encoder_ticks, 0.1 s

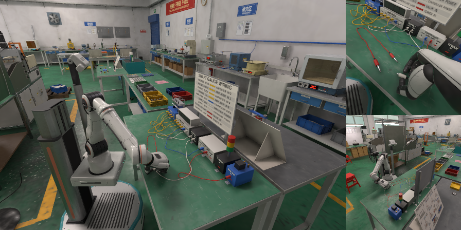R joints 43 9 110 15 89 -117, 456 -163 818, -18 24 -95, 79 61 0, 9, tips 25 45 155, 25 89 157, 9 62 105, -14 57 94, -30 55 84. Torso joints 295. Base. Camera 557 -963 1554, 1 91 -42, 100 -1 0
2532,2154,3299,2215,3064,719,9,25,45,155,25,89,157,9,62,105,-14,57,94,-30,55,84,295,0,0,2048

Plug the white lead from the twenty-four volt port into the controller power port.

2533,2154,3301,2217,3061,718,7,25,47,154,25,86,157,9,62,105,-14,57,93,-30,55,84,295,0,0,2048
